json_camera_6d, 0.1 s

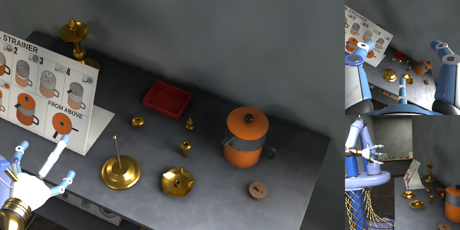R -278 91 1098, 30 -67 68, 95 25 -17, 131, tips 0 -74 147, 64 37 147, -64 37 147. Base. Camera 1296, -1 -61 -79
{"arm": {"position": [-0.278, 0.091, 1.098], "rotation": [0.059, -0.697, -0.714, 0.953, 0.252, -0.167], "gripper": 0.131, "thumb": [0.000, -0.074, 0.147], "index": [0.064, 0.037, 0.147], "middle": [-0.064, 0.037, 0.147]}, "base": [0.000, 0.000, 0.000]}

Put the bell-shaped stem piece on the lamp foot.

{"arm": {"position": [-0.273, 0.044, 1.132], "rotation": [0.089, -0.714, -0.695, 0.964, 0.237, -0.119], "gripper": 0.115, "thumb": [0.000, -0.066, 0.146], "index": [0.055, 0.032, 0.147], "middle": [-0.055, 0.032, 0.147]}, "base": [0.000, 0.000, 0.000]}
